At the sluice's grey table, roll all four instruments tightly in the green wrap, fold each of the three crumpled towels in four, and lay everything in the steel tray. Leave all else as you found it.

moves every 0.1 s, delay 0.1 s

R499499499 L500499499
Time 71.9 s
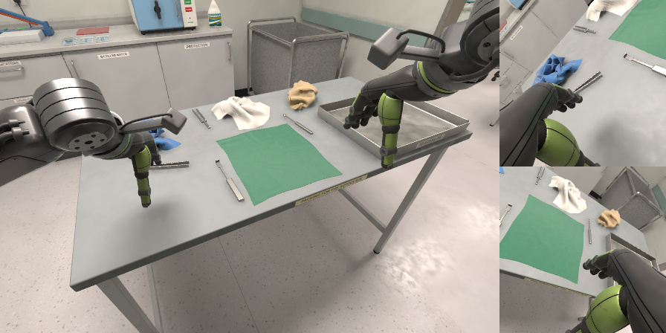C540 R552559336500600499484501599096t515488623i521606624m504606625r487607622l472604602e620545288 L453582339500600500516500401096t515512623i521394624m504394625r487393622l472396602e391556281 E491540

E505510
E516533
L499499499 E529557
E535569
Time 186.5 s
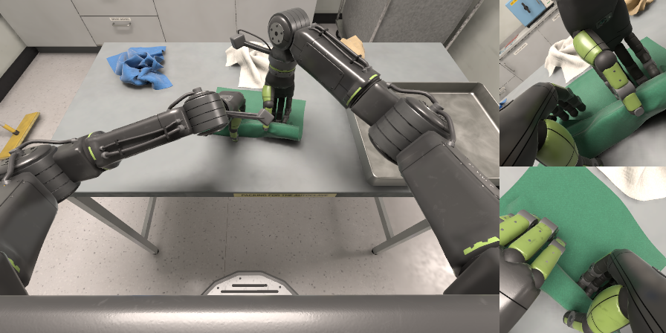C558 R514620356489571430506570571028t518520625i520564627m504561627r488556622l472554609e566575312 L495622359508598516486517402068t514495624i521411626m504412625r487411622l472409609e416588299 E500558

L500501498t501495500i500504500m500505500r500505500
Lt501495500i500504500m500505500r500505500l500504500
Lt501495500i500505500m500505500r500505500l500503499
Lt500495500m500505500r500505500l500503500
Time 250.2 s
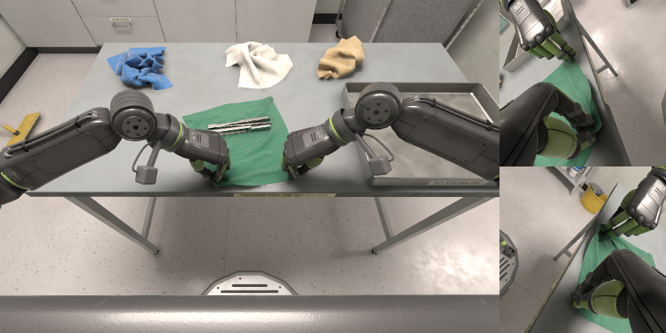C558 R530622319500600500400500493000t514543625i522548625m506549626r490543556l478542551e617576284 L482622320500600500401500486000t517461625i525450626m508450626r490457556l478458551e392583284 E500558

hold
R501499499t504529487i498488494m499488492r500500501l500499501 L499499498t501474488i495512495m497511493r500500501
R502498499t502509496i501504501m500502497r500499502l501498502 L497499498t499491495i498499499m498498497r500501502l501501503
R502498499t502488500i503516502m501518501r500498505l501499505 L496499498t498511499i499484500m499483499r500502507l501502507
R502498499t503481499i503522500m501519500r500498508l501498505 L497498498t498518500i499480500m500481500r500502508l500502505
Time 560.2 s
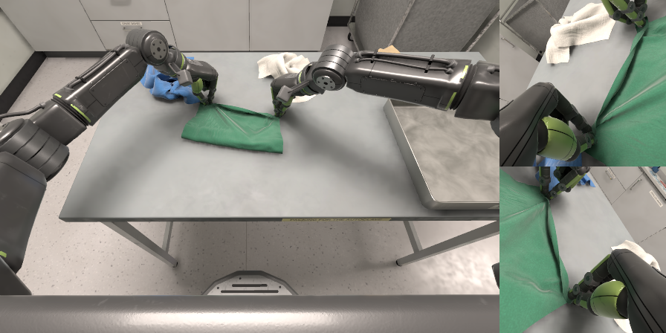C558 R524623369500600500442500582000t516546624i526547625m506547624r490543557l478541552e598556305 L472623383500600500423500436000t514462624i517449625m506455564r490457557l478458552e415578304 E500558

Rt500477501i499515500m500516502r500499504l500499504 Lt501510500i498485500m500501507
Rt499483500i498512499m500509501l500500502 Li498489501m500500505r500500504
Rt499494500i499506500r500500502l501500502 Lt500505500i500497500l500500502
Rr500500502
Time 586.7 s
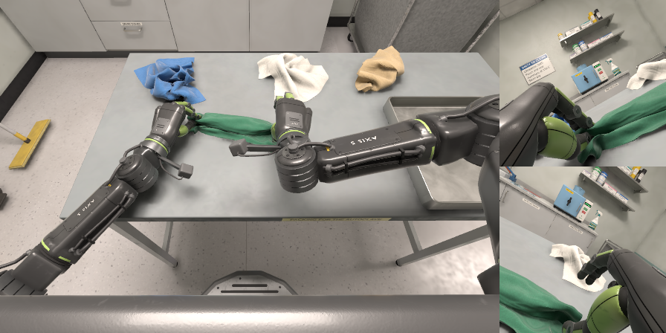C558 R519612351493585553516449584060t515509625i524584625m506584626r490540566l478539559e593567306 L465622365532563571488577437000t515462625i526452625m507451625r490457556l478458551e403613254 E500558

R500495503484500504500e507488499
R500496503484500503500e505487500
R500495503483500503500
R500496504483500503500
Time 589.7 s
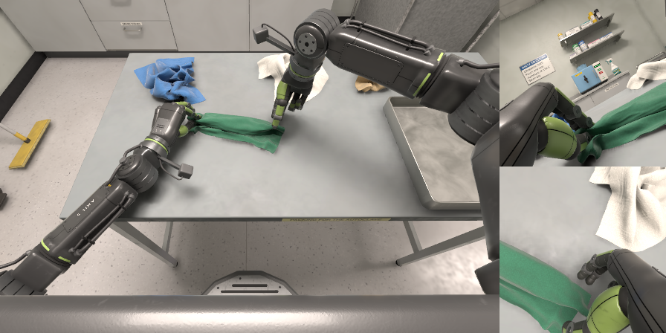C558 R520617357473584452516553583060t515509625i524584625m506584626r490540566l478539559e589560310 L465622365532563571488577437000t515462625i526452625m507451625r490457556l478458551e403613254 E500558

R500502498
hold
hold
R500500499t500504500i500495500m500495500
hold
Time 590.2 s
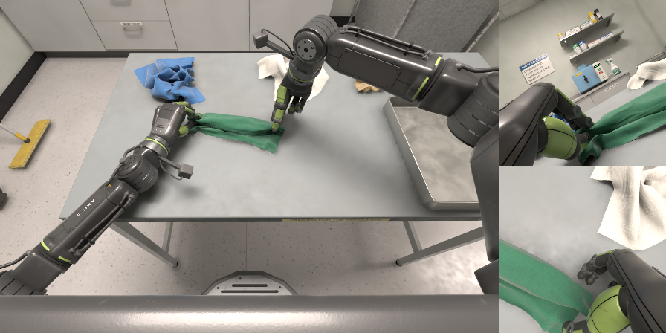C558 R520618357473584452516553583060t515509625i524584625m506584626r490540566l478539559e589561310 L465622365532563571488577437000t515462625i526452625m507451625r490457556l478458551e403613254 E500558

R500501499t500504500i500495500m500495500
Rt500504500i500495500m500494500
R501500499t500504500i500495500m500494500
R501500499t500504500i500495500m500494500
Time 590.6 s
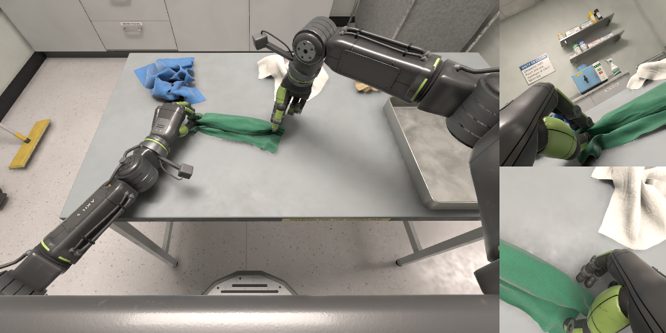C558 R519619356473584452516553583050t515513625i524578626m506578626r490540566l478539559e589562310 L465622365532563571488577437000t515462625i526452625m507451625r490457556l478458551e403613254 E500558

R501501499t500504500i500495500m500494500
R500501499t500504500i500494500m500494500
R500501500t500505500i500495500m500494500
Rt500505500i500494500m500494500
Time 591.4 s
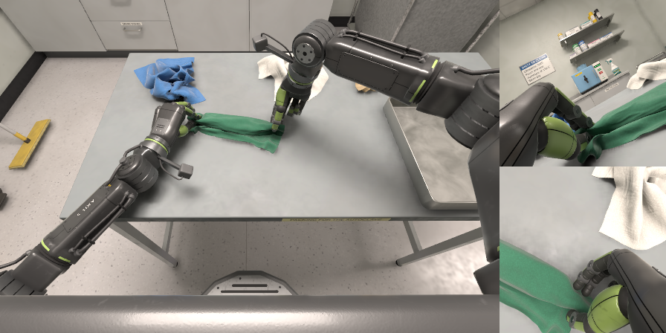C558 R520621357473584452516553583025t515524625i524564626m506563626r490540566l478539559e589562310 L465622365532563571488577437000t515462625i526452625m507451625r490457556l478458551e403613254 E500558

R501500499t499506500i500494500m500494500
R501501499t499506500i500494500m500494500
Rt500506500i500494500m500494500
R500501499t500506499i500493499m500494499
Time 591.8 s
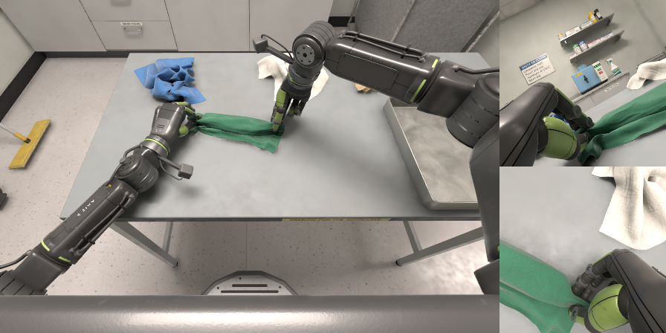C558 R520621357473584452516553583010t515531625i524557626m506555626r490540566l478539559e589562310 L465622365532563571488577437000t515462625i526452625m507451625r490457556l478458551e403613254 E500558

Rt500506499i500493499m500494499
R500501499t500506500i500494499m500495500
Ri499495499
R501500499t500503499i499498499m500498499
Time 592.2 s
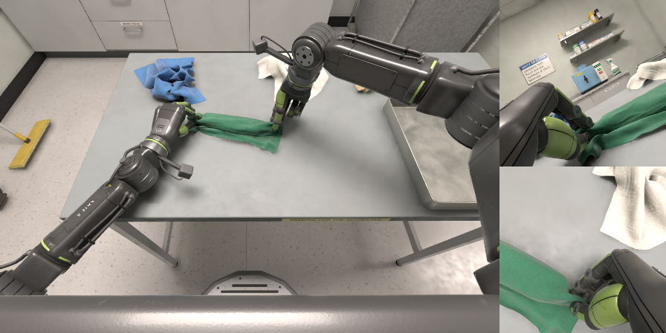C558 R520622357473584452516553583001t515535625i525551626m507550626r490540566l478539559e589562310 L465622365532563571488577437000t515462625i526452625m507451625r490457556l478458551e403613254 E500558

R501500499t501518494i497491497m499490495r500500499l501500499
Rt503531487i495486494m498484491r500500497l501500497
Rt505540480i494482491m497480487
R500499499r500500497
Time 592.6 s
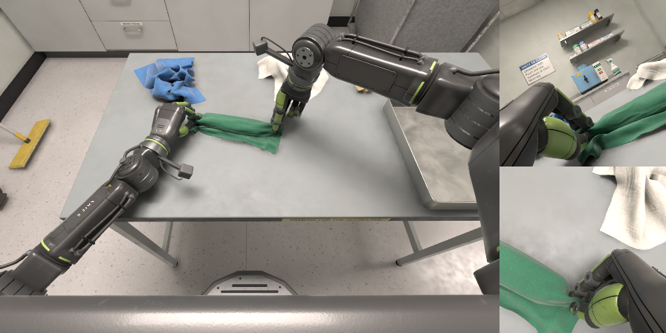C558 R520622357473584452516553583000t515535625i525548625m507549627r490540565l479539558e589562310 L465622365532563571488577437000t515462625i526452625m507451625r490457556l478458551e403613254 E500558

Ri492485492r500500497l501501497
Ri493483492m498481488
Rr500500497
Ri493484492r500500497l500500498
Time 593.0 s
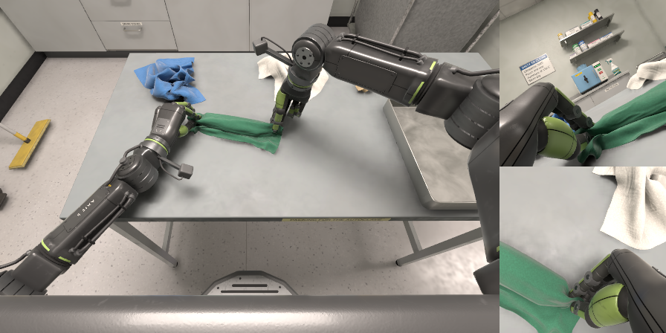C558 R520622357473584452516553583000t514536625i525548625m506549626r490540561l479540555e589562310 L465622365532563571488577437000t515462625i526452625m507451625r490457556l478458551e403613254 E500558

Rl500500498
Rr500501498 L500498500t504467483i493513493m498513491r500500501l500500501
Ri494483492r500501498l500501499 L500497501t502483492i497501498m499501496r500502503l501501503
Rl500501499 L501496501t500504499i499487501m500487500r500501505l501502507
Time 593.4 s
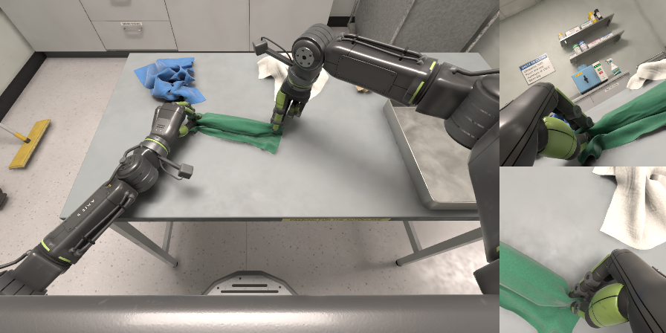C558 R520622357473584452516553583000t514536625i524548625m506549626r490540558l479540553e589562310 L465622365532563571488577437000t515462625i526452625m507451625r490457556l478458551e403613254 E500558

Ri494483491r499501499 L501496501t500513500i498482501m500483501r500502505l500501505
Rl500501499 L501496501t500516501i499482500m500483501l500501503
Rr500501499 L501496501i499489500m500491501r500500502l500500502
Rr500502499 L501497501t500504500i499497500m500498500r500500502
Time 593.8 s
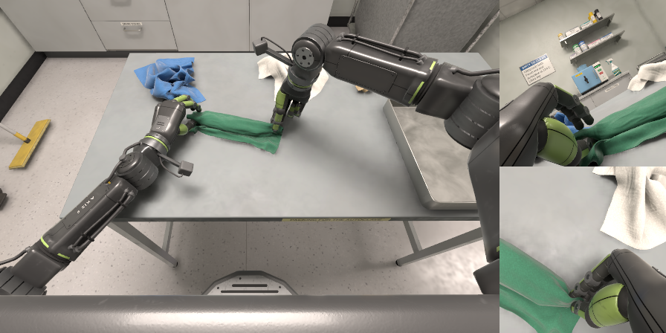C558 R520622357473584452516553583000t514536625i524548625m506549626r490541557l479541552e589562310 L466621366532563571488577437021t515471624i525436626m506434625r490459562l478460557e403612255 E500558

Lt500500501r500500502l500500502
Lt500499500r500500502
L500498499r500500502
hold
L500498499t500509500i500491500m500491500
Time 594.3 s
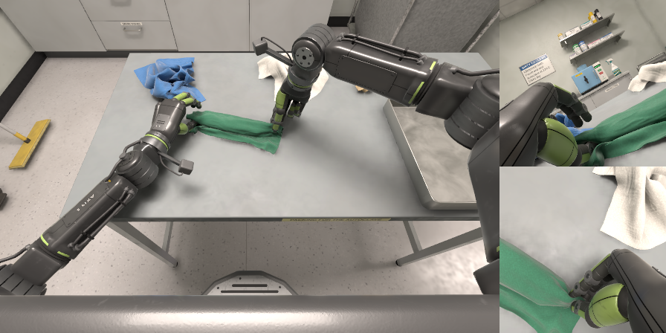C558 R520622357473584452516553583000t514537625i524548625m506549627r490543556l478542551e589562310 L466620366532563571488577437026t515474624i524433626m506432625r490459565l478461559e403612256 E500558

L500497498t500517500i500483500m500483500
L499496497m500485500
L498495495t500514500
L498494493t499512500
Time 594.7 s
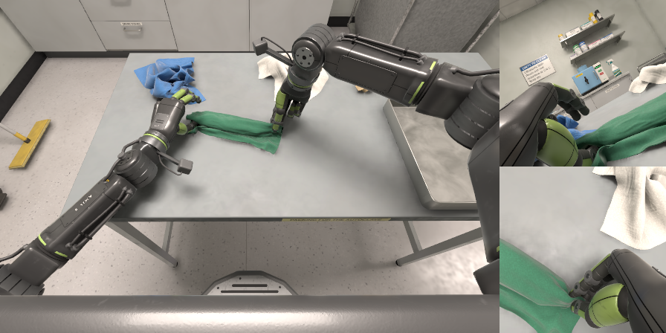C558 R520622357473584452516553583000t514537625i524548625m506549626r490543556l478542551e589562310 L465619366532563571488577437049t516483624i524418626m506418625r490459565l478461559e402611256 E500558

L497492492t499511500
L496490492499500500500t499508500
L497489493498500501500
L499490495495500501500t500498500
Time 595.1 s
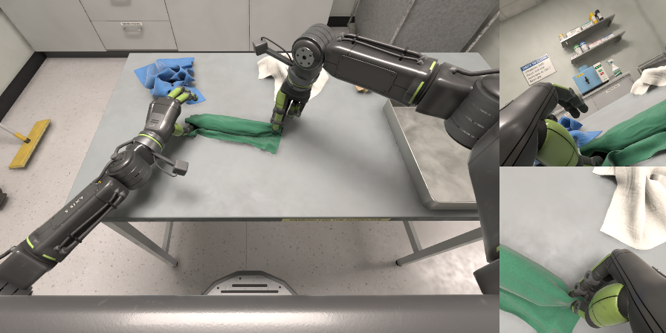C558 R520622357473584452516553583000t514537625i524548625m506549626r490543556l478542551e589562310 L464616363532564570488576436064t515495624i524416626m506416625r490459565l478461559e398609255 E500558

L501491497491500502500t500495500
L502492499488500502500
L502494501486500503500e484468528
L502495502484500503500
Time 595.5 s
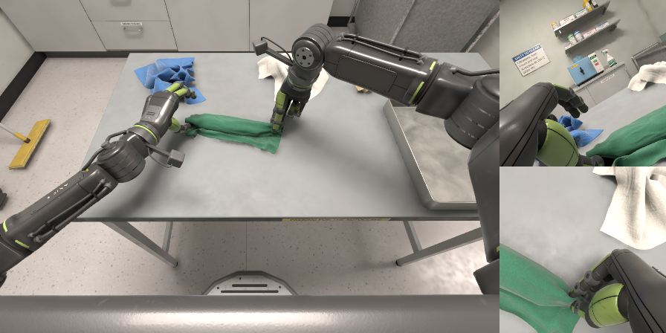C558 R520622357473584452516553583000t514537625i524548625m506549626r490543556l478542551e589562310 L464613362530572562487568428061t515492624i524416626m506416625r490459565l478461559e391600261 E500558

L502494502483500503500
L503494501483501504500
L503495502483501504500
L503495502483500503500
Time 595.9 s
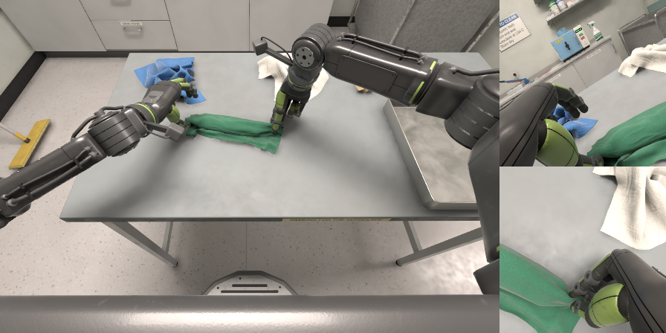C558 R520622357473584452516553583000t514537625i524548625m506549626r490543556l478542551e589562309 L464612362525587543484547413060t515491624i524416626m506416625r490459565l478461559e388587273 E500558

L503495503483500503500
L503496503483500503500
L503497504483500503500
Rt505537481 L503499504483501503500
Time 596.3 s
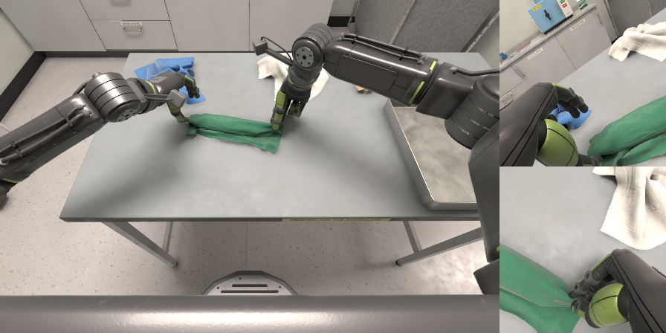C558 R520622357473584452516553583000t514537625i524548625m506548626r490543556l478542551e589562309 L465611363521596519482523404060t515491624i524416626m506416625r490459565l478461559e391581283 E500558

L503499505483501503500
L503500506483500503500
L502501506483500504500
L502501506483500504500
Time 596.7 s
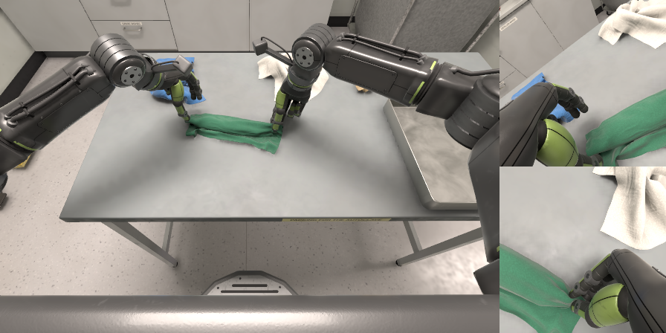C558 R520622357473584452516553583000t514537625i524548625m506548626r490543556l478542551e589562309 L465611365517598493481496402060t515491624i524416626m506416625r490459565l478461559e397577292 E500558

L502501506484500503500
L502501506484500503500
L502502506484500504500
L502502506485500504500
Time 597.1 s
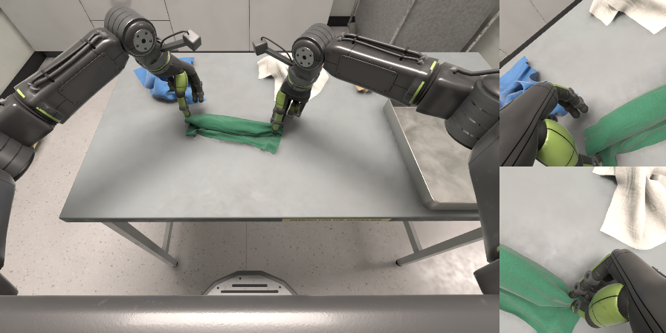C558 R520622356473584452516553583000t514537625i524548625m506548626r490543556l478542551e589562309 L466612367512594468482470406060t515491624i524416626m506416625r490459565l478461559e407573301 E500558

L502501505486500503500
L501500503489500502500
L501500501493500502500
L500500500496500501500
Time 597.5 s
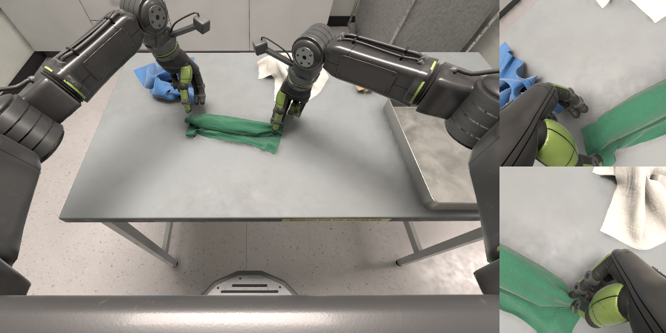C558 R520622356473584452516553583000t514537625i524548625m506548626r490543556l478542551e589562309 L466612368508586449484451415060t515491624i524416626m506416625r490459565l478461559e418569308 E500558

hold
hold
hold
L500500499
L500501498
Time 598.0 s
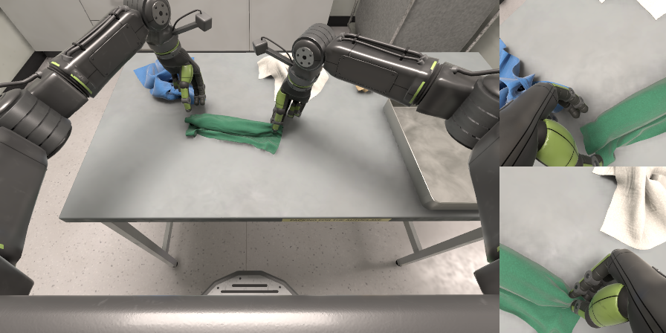C558 R520622356473584452516553583000t514537625i524548625m506548626r490543556l478542551e589562309 L466613368507584446484447417060t515491624i524416626m506416625r490459565l478461559e420569309 E500558

L500503497
L500505496
L499507495
L499507495
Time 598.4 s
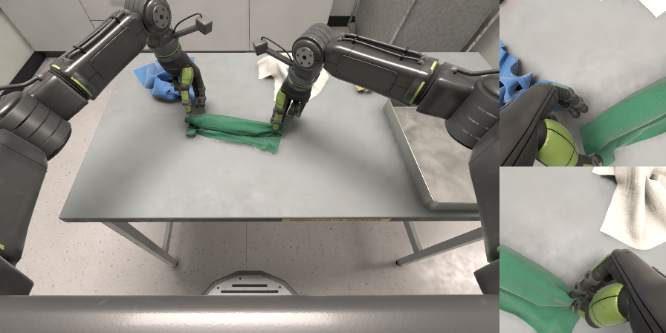C558 R520622356473584452516553583000t514537625i524548625m506548626r490543556l478542551e589562309 L466614368507584446484447416060t515491624i524416626m506416625r490459565l478461559e419570308 E500558

L499506495
L499505496
L500504497
L500502497
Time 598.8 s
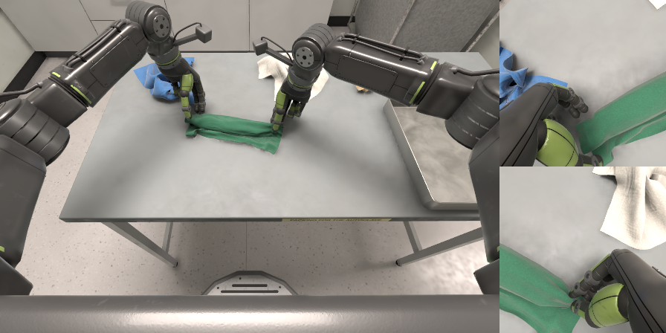C558 R520622356473584452516553583000t514537625i524548625m506548626r490543556l478542551e589562309 L465618366507584446484447416060t515491624i524416626m506416625r490459565l478461559e418572307 E500558

Le500498501
L500499499
hold
hold
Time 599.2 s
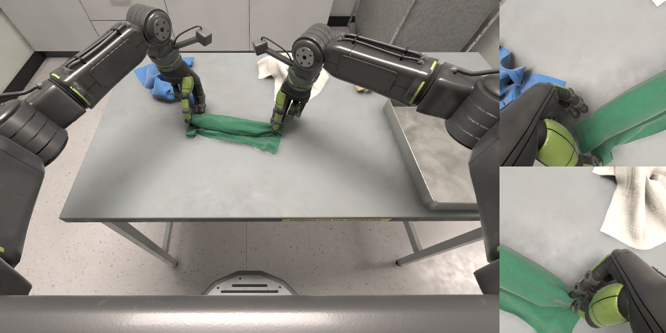C558 R520622356473584452516553583000t514537625i524548625m506548626r490543556l478542551e589562309 L465618366507584446484447416060t515491624i524416626m506416625r490459565l478461559e417572307 E500558

L501500499t500495500i500504500m500505500
hold
L500500499t500495500i500505500m500505500
L500500499t500496500i500505500m500505500
L500501499t500496500i500505500m500505500
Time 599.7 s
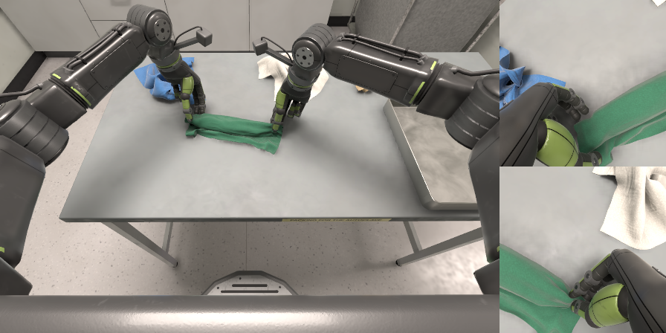C558 R520622356473584452516553583000t514537625i524548625m506548626r490543556l478542551e589562309 L465619366507584446484447416052t515487624i524420626m506420625r490459565l478461559e417572307 E500558

Lt500496500i500505500m500505500
L500501499t500496500i500505500m500505500
Lt500496500i500506500m500505500
L501500499t500496500i500506500m500505500
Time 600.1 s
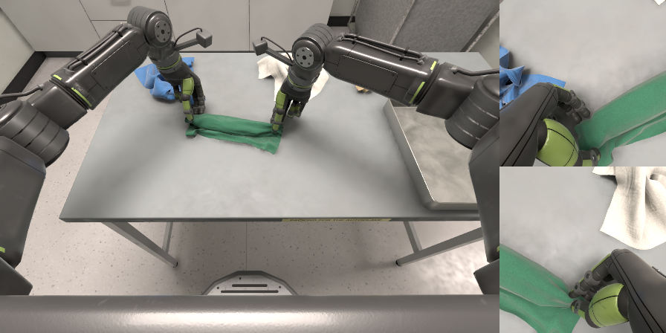C558 R520622356473584452516553583000t514537625i524548625m506548626r490543556l478542551e589562309 L465620366507584446484447416041t515482624i524426626m506426625r490459565l478461559e418572307 E500558

L501500499t500496500i500506500m500505500
L500501499t500496500i500506500m500505500
Lt500496500i500506500m500505500
L500500499t500495500i500506500m500505500
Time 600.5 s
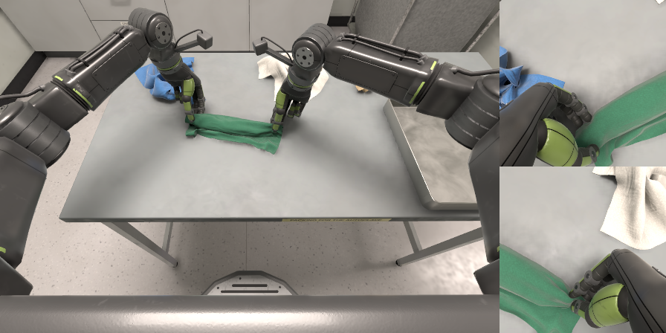C558 R520622356473584452516553583000t514537625i524548625m506548626r490543556l478542551e589562309 L465620366507584446484447417029t515478624i524433626m506433625r490459565l478461559e418573307 E500558

L500500499t500495500i500506500m500505500
L501501499t500495500i500506500m500505500
Lt500495500i500506500m500505500
L500500499t500495500i500507500m500505500
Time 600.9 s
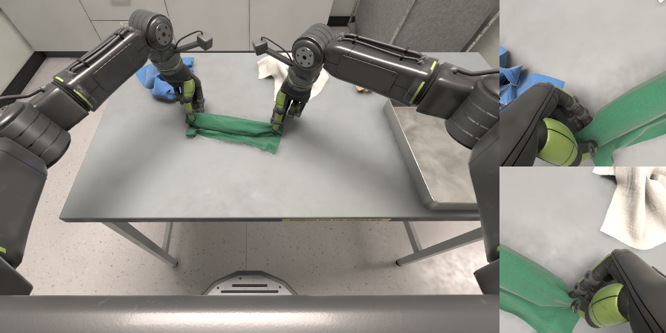C558 R520622356473584452516553583000t514537625i524548625m506548626r490543556l478542551e589562309 L465621366507584446484447416017t515472625i524441626m506439625r490459565l478461559e418573307 E500558

L500500499t500495500i500507500m500505500
L500501499t500495500i500507499m500505500
L500501499t499495500i500507498m500506500
Lt499495500m500506500
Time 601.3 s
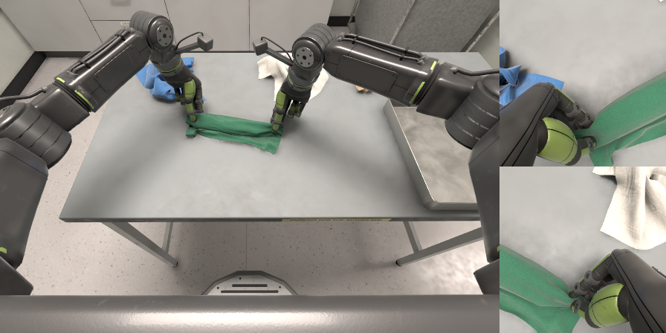C558 R520622356473584452516553583000t514537625i524548625m506548626r490543556l478542551e589562309 L466622366507584446484447416005t516466625i524448626m506445626r490459565l478461559e418573307 E500558

L500500499t500494500m500506500
Lt500493499m500505499
Lt500492499
Lt501489497i498503499m499505497
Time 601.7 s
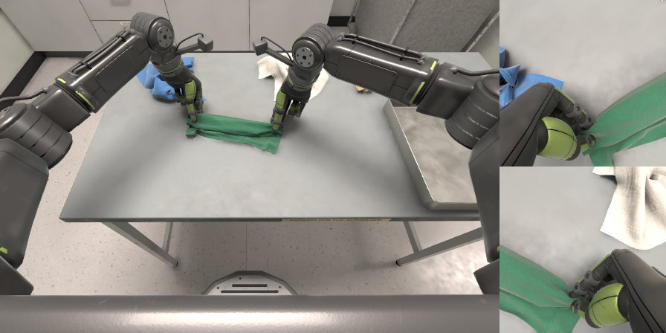C558 R520622356473584452516553583000t514537625i524548625m506548626r490543556l478542551e589562309 L465622366507584446484447416000t515464625i525451625m507450626r490459565l478461559e418573307 E500558

Lt502476491i496509497m498512494r500500498l501500498
Lt504464483i494515493m497518490r500500497
Lt505462480i494518491m498519488l501499497
Lr500500497
Lt504462480r500500497l500500498
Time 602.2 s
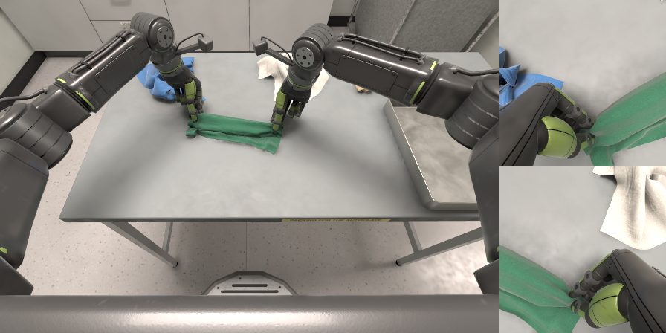C558 R520622356473584452516553583000t514537625i524548625m506548626r490543556l478542551e589562309 L465622366507584446484447416000t516461625i526451625m506452626r490459563l479460557e418573307 E500558

Ll500500498
Lr500500497l500500498
Li493519491l500499498
Lr500499497l500499498
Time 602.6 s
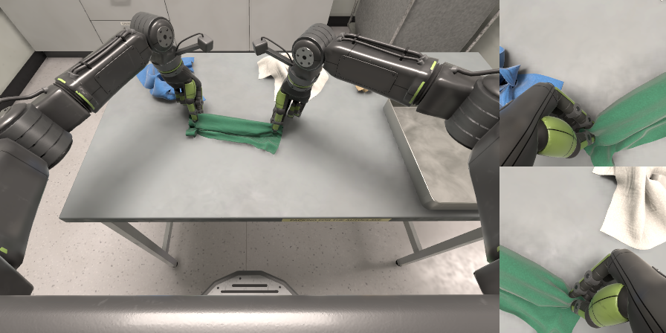C558 R520622356473584452516553583000t514537625i524548625m506548626r490543556l478542551e589562309 L465622366507584446484447416000t516461625i525450626m506452626r490459560l479460554e418573307 E500558

Ll500499498
Ll500499498
R500499499501500500500 Lr499499499
R500498498503500500500 L500499498502500500500
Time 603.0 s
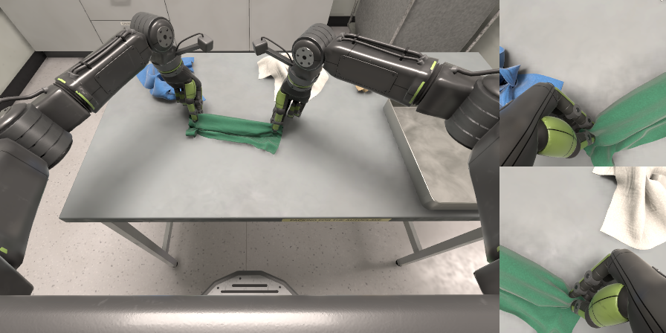C558 R520622356473584452516553584000t514537625i524548625m506548626r490543556l478542551e589562309 L465622366507584446484447416000t516461625i525450626m506452626r490459557l478458552e418573307 E500558

R500498497506500499500 L500498498506500499500
R500497497509500498500 L499497497510500498500r500499499
R500497496512500497500 L499497496513500497500
R500497496515500497500 L499497496515500497500
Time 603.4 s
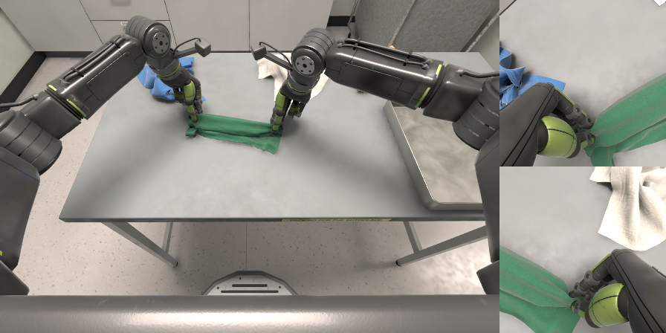C558 R520622356475589461517543589000t514537625i524548625m506548626r490543556l478542551e591562308 L465622366509589455483457411000t516461625i525450626m506452626r490458556l478458551e414575304 E500558

R499497495516500497500 L499497495516500497500
R500497495517500496500 L499497495517500497500
R500498495517500496500 L499498495517499497500e479505482
R500499495517500497500 L500498495517499496500
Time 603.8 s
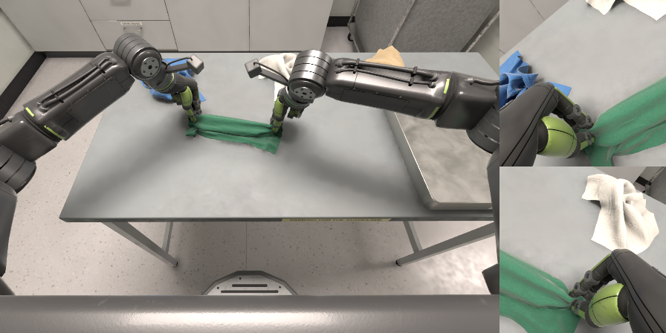C558 R519621355480597485518519596000t514537625i524548625m506548626r490543556l478542551e595561306 L465621365513597478482481404000t516461625i525450626m506452626r490457556l478458551e404578297 E500558

R500499495517500497500 L500498495517500496500
R499499495517500497500e501503499 L499499495517500497500
R499500495517500496500 L499499495517500497500
R500499495517500496500 L499499495517500496500
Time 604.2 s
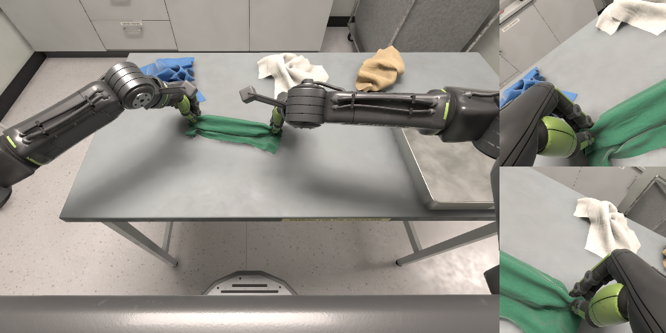C558 R519621355484598510518493598000t514537625i524548625m506548626r490543556l478542551e597563305 L465621365518598504482507402000t516461625i525450626m506452626r490457556l478458551e396581289 E500558

R500500495517500497500 L499500495517500496500
R500500495517500497500 L499501495517500497500
R500501495517500496500 L499500496517500497500
R500501495517500496500e493510501 L499501496517500497500
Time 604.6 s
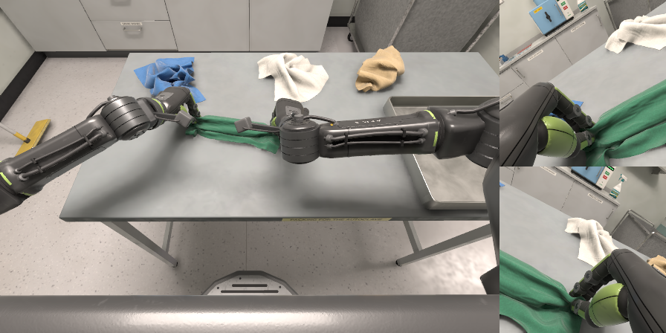C558 R519621354489593535517467593000t514537625i524548625m506548626r490543556l478542551e596567305 L465621364523593529482533407000t516461625i525450626m506452626r490457556l478458551e391586279 E500558

R500502495517500497500 L499501496517500497500
R500501495517500497500 L499502495517500497500
R500502495517500496500 L499502495517499497500
R500502496517500496500 L499502496517499497500
